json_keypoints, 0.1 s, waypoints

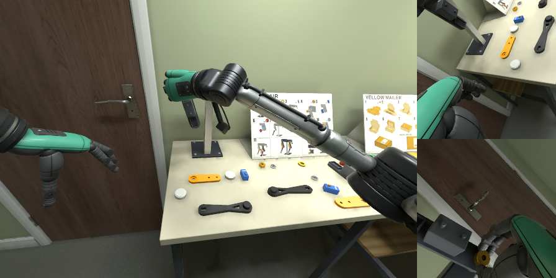R 711 -14 314, 100 -4 -1, 4 97 -23, 17, tips 12 29 124, 24 61 125, 6 62 125, -10 40 59, -21 40 54. L 487 196 158, 0 0 -100, -75 67 0, 96, tips 15 12 123, 21 -106 124, 4 -106 125, -13 -107 122, -28 -104 102. Base. Camera 213 -15 404, 86 -16 -48, -16 -99 4
{"right": {"points": [590.8, -8.4, 315.3, 709.9, -31.8, 318.5, 711.4, 4.3, 310.1], "thumb": [11.7, 29.0, 123.7], "index": [23.6, 60.8, 124.8], "middle": [6.3, 61.5, 125.1], "ring": [-9.8, 40.0, 59.5], "little": [-21.3, 39.8, 54.0]}, "left": {"points": [487.5, 195.8, 278.2, 444.1, 234.5, 158.3, 530.7, 157.3, 158.2], "thumb": [15.1, 12.0, 123.1], "index": [21.1, -105.7, 124.2], "middle": [4.0, -106.2, 125.3], "ring": [-12.5, -106.9, 121.5], "little": [-28.1, -104.4, 102.2]}, "base": [0.0, 0.0, 0.000]}

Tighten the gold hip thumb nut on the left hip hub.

{"right": {"points": [590.5, -7.7, 316.6, 709.9, -24.5, 317.5, 710.8, -1.5, 314.2], "thumb": [18.8, 54.1, 114.9], "index": [21.6, 49.7, 120.5], "middle": [5.2, 49.5, 119.6], "ring": [-9.9, 40.6, 58.3], "little": [-21.3, 40.7, 52.4]}, "left": {"points": [486.2, 196.7, 277.9, 442.9, 235.4, 158.0, 529.5, 158.2, 157.9]}, "base": [0.2, 0.0, 0.000]}
